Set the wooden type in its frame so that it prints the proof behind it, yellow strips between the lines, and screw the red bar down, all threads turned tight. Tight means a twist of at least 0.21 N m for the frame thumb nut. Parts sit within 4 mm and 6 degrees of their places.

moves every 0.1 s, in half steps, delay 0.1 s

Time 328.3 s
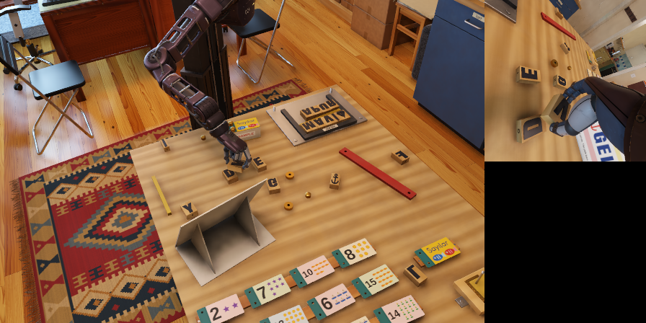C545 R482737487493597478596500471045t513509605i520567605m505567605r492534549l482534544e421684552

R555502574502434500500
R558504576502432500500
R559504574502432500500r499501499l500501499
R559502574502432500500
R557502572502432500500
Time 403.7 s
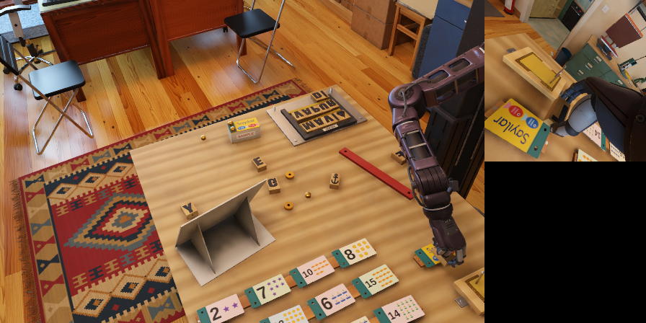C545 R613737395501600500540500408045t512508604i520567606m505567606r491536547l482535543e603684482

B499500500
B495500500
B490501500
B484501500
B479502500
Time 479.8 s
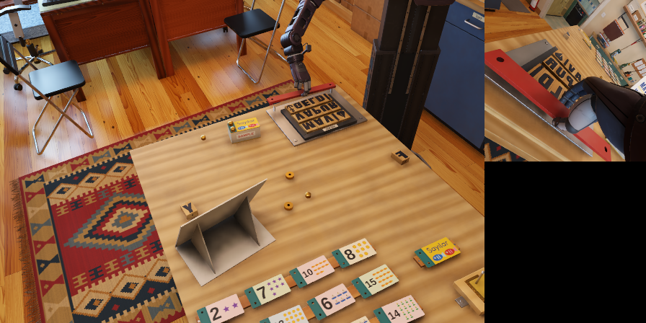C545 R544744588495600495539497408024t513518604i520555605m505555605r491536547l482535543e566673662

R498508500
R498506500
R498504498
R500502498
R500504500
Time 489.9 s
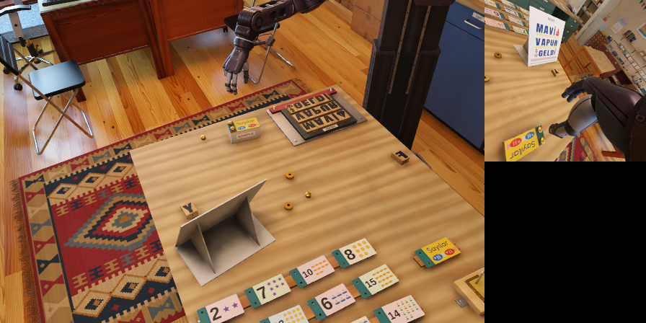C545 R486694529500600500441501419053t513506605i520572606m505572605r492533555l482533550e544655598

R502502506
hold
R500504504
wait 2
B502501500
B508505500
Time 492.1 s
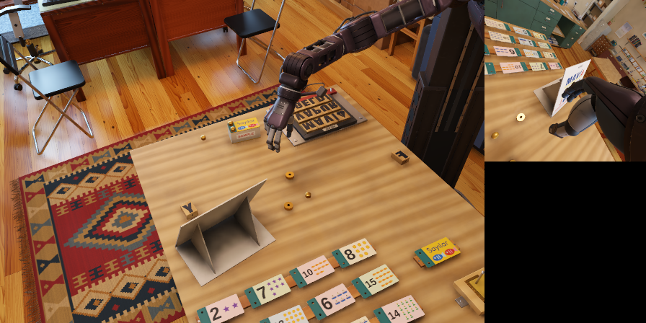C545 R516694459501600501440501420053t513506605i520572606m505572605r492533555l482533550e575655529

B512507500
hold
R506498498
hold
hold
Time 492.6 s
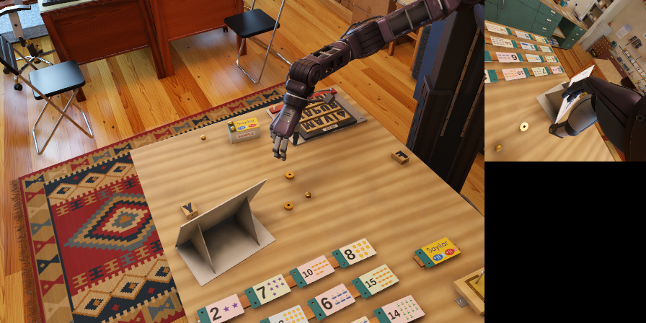C545 R519694453501600501441501420053t513506605i520572606m505572605r492533555l482533550e578655520

hold
hold
R504498500
hold
hold
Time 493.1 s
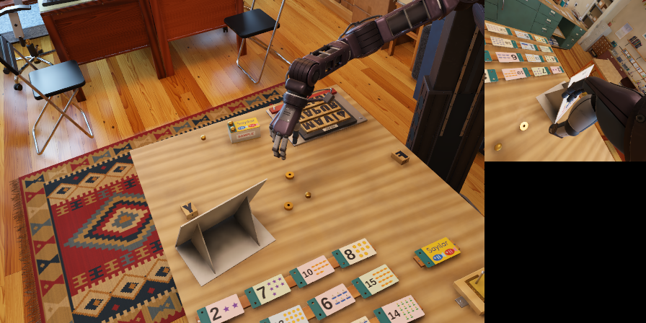C545 R519694453500600500440501420053t513506605i520572606m505572605r492533555l482533550e578655520

hold
R504500502
R504508502e500508498
R504518502e500520498
R504530500e500532496
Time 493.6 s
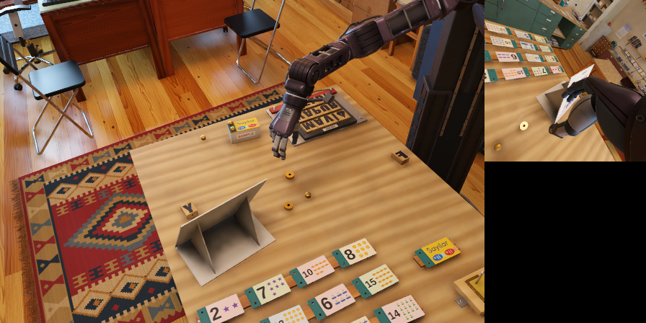C545 R519695454500600500440501420053t513506605i520572606m505572605r492533555l482533550e578656521

R502540500e502540496
R502550502e502546496
R504548502e502544498
R504542502e502540498
R504534502e500536498
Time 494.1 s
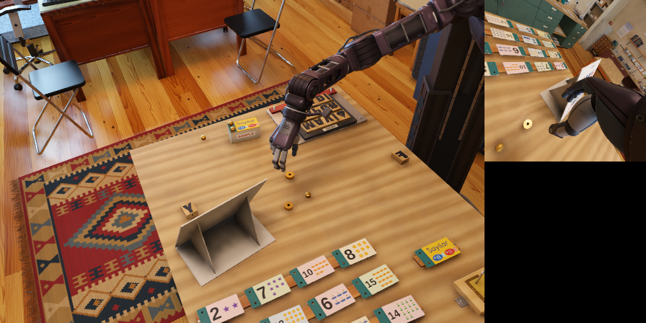C545 R519707454501600500440501420053t513506605i520572606m505572605r492533555l482533550e578667520

R504534502e500536498
R504536500e500538496
R502538500e500540496
R502540502e500542498
R504540502e500542498
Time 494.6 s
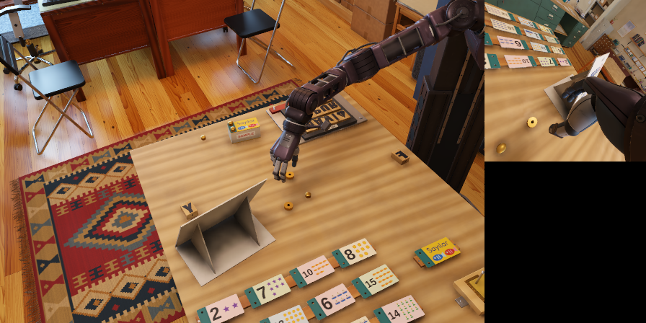C545 R519717453501600500440501420053t513506605i520572606m505572605r492533555l482533550e578677520

R504538502e500540498
R504540502e500540498
R502536502e500540498
R502540502e500542498
R504542502e500542498
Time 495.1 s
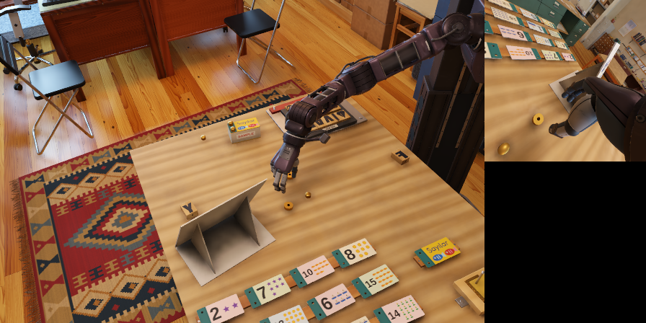C545 R519728454501600500440501420053t513506605i520572606m505572605r492533555l482533550e578688520

R504538500e502540498
R504526500e500536498
R502516502e498526498
hold
hold
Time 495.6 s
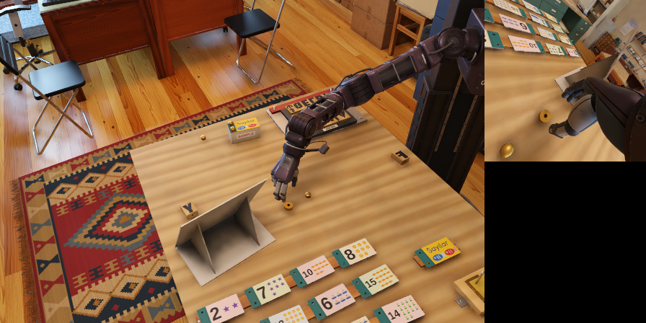C545 R519738453501600500440501420053t513506605i520572606m505572605r492533555l482533550e578699520

R504498502
hold
hold
R504522500t500505500i500497500m500495500
R504544500
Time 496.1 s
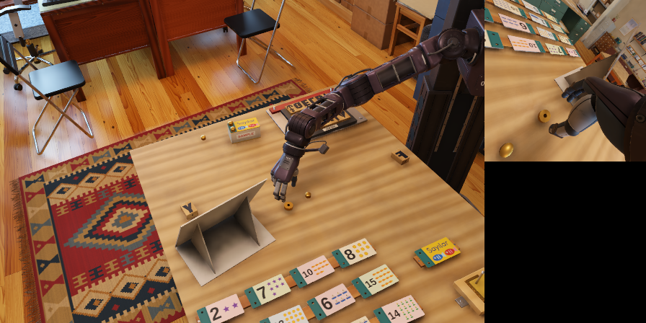C545 R519738453500600500440500420053t513507605i520572606m505572605r492533555l482533550e578698520

R504554500i500496500m500495500
R506554498t500503500i500496500
R508546497t500505500i500498500m500498500
R508536497t500501500i500498500
R506520500t500507499i500496499m500496499r500501499l500500499
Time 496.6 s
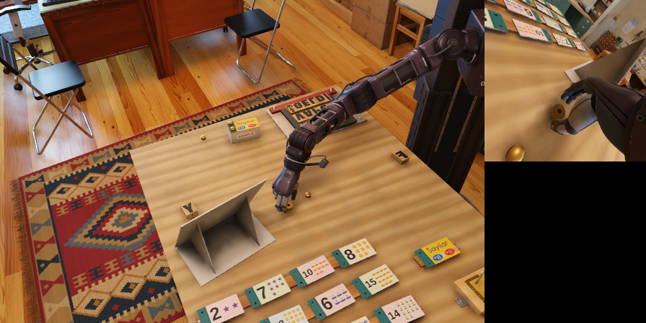C545 R519752453501600500440501420041t513513605i520567606m505567605r492533555l482533550e580703518

Rt500499500i500499500m501500500r499500500l499500500
Rl499500500
Rl500500501
Rm500501500l501500500
hold
R504496502
R506494500
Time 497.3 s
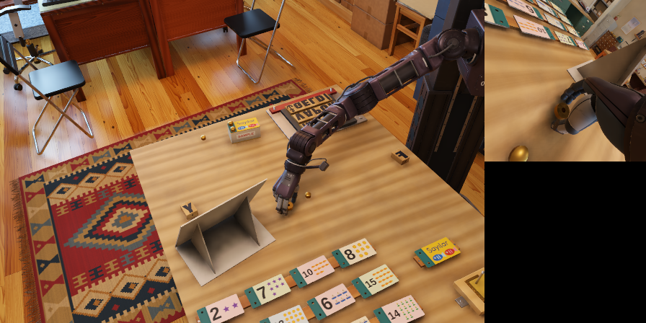C545 R520754453501600500440501420041t513513605i520566606m506566605r491533555l482533550e581704517

R506494500
R504496500
hold
hold
R500500500498500502500t500509500i500491500m500492500
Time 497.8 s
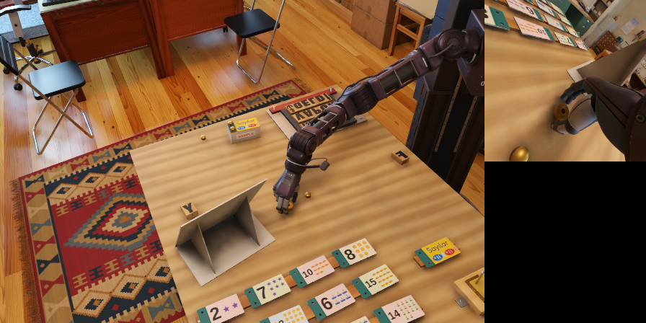C545 R520753452501600500440501420041t513513605i520566606m506566605r491533555l482533550e581704518

R498502502t500512500i500488500m500488500
R498502502t500512500i500487500m500488500
Ri500493500
Rt500502499i500498499m500500499
R504498502t500507498i499497499m500498499r500501499l500500499
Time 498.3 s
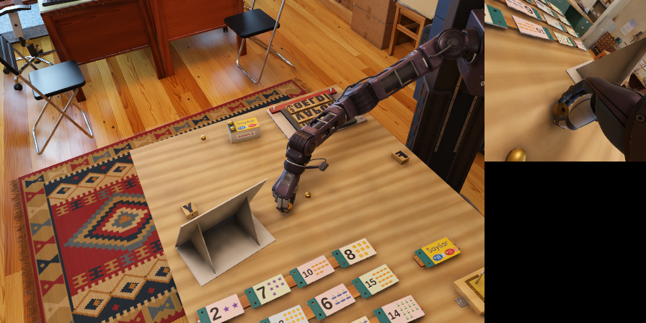C545 R519753452500600500440500420022t513521605i520555606m506556606r491533555l482533550e581704517

Rt501512496i499495498m499496498r501500498l500500498
Rt501513496i499493498m499495498r500500497
Rt501513497i499492498m500494498l501500498
Rt501512497r500500498l501501498
Rr500500498
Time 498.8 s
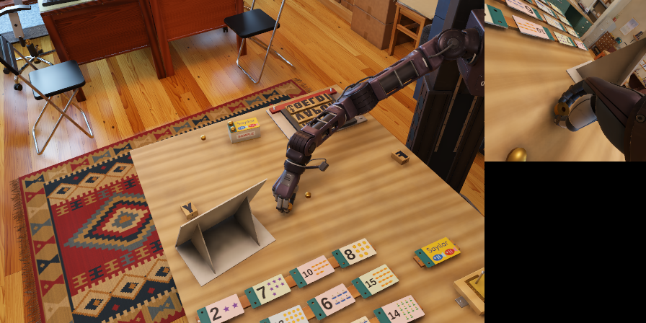C545 R519753452500600500440500420021t513523604i520556606m505556605r491533553l482533548e581704517

R502490502r500500498l500500498e502488496
R502474502e502474496
R504460502r500500498l500500498e500462498
R504448502e498456500
R504446502e498456500
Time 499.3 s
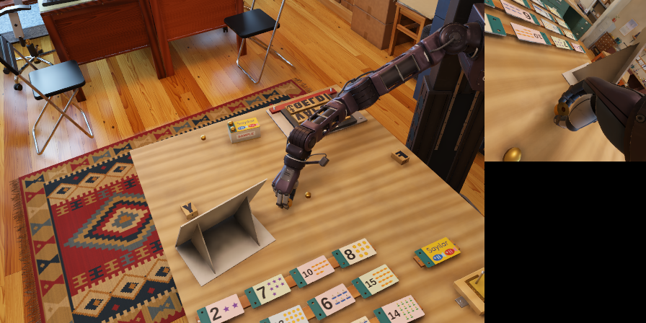C545 R519747452500600500440500420021t513522604i520556606m506556605r492533550l482533545e581699517

R504450502t502512497r500501498l500501498e500456500
R504456502e500456498
R504458502e500456496
R504454502e500456496
R504456502e502454496
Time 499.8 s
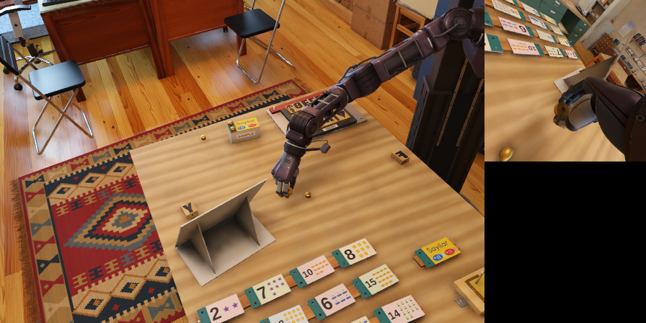C545 R519734452500600500440500420021t513522604i520556606m506556605r492534548l482535543e581688518

R504466502r500501499l500501500e503458492
R502480500e503472492
hold
hold
hold
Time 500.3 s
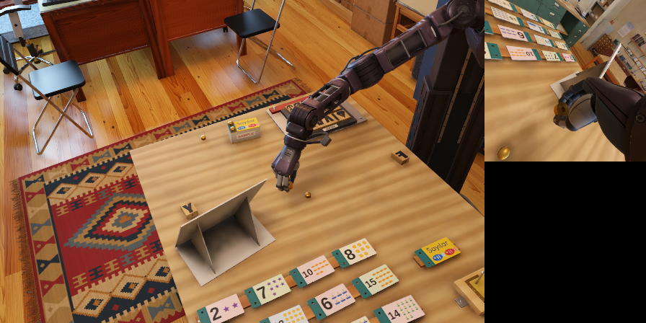C545 R519729452500600500440500420021t513522604i520556606m506556605r492535547l481535543e581679517

hold
R504494504
R504484502
R504472502
R504468502
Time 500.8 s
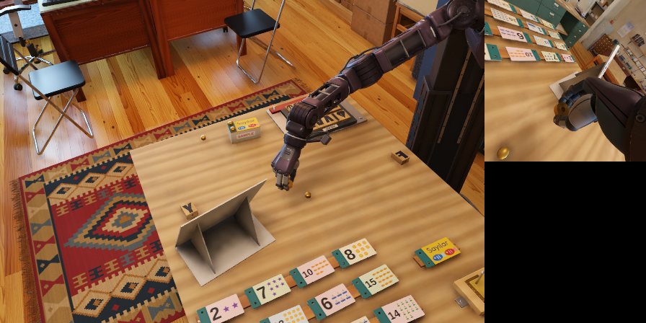C545 R519727452500600500440499420021t513522604i520556606m506556605r492535547l481535543e581679517

R504472502
R504482502
hold
hold
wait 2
R506502504500498500500
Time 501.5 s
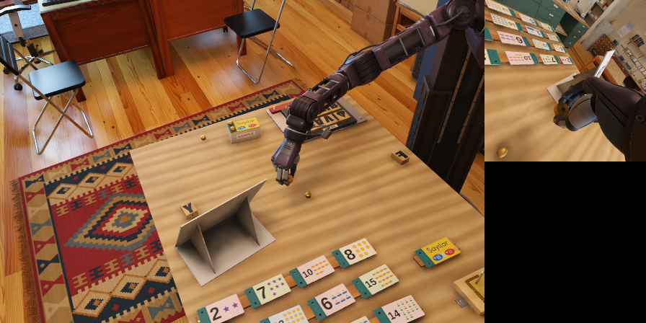C545 R519723452500600500440500420021t513522604i520556606m506556605r492535547l481535543e580678519

R512508505500494500500
R519516509500492500500
R525524514500488500500e504526522
R529532520500484500500e508534528
R532538528500482500500e509538537
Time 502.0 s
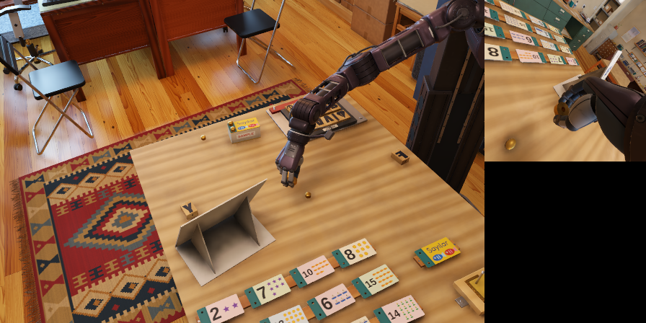C545 R523727454500600500447500415021t513522604i520556606m506556605r492535547l481535543e580681523

R535540538500480500500e509540545
R536540552500476500500e512540553
R531536566500476500500e516538559
R526530580500476500500e519536565
R519522593502476498500e519530567
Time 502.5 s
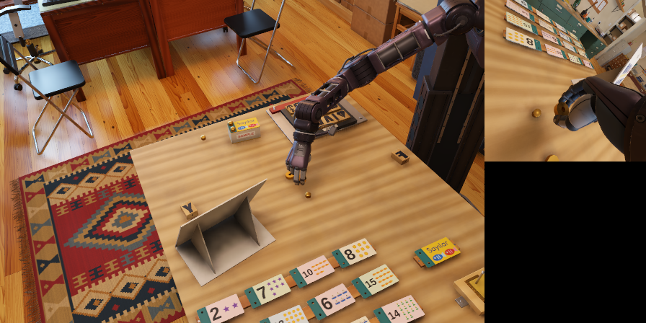C545 R531738468500600499465499406021t513522604i520556606m506556605r492535547l481535543e583692537

R511510601502476498500e515518567
R505498602500478500500e513506565
R501488592500482500500e508496558
R499484576502486500500
R498484556502488500500
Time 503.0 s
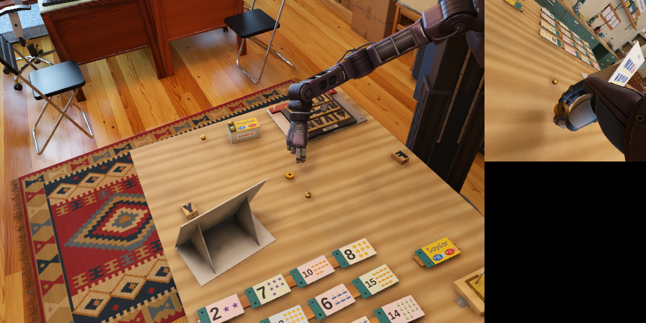C545 R532739492500600499483499401021t513522604i520556606m506556605r492535547l481535543e587696555

R500488534
R501494514
hold
R502498498
hold
hold
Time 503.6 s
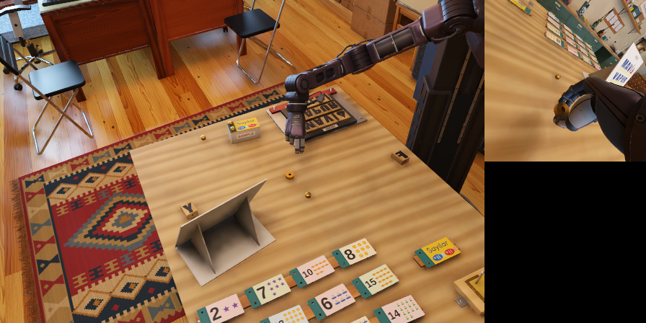C545 R532737501500600500488500401021t513522604i520556606m506556605r492535547l481535543e588695560

hold
hold
R502500496
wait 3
B498499498
B491493488
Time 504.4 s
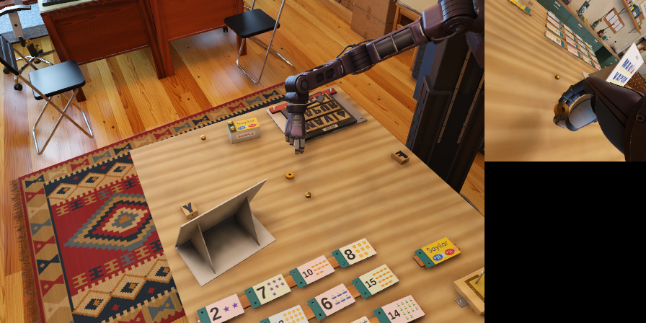C545 R532737500500600500488500401021t513522604i520556606m506556605r492535547l481535543e588695560

B478485472
B466477456
B458472446
B454470442
B458472447
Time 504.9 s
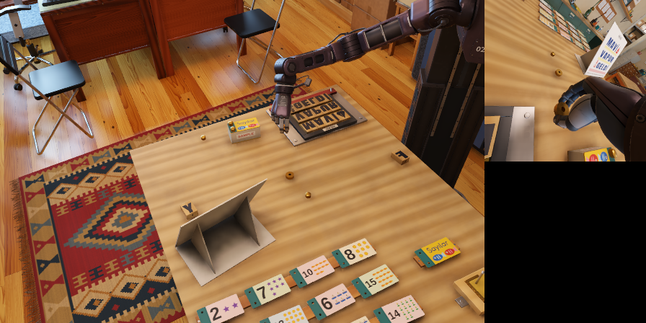C545 R520736532499600501476501403021t513522604i520556606m506556605r492535547l481535543e582695587

B466477456
B478485471
R503500488502498500500 B491495487
hold
hold
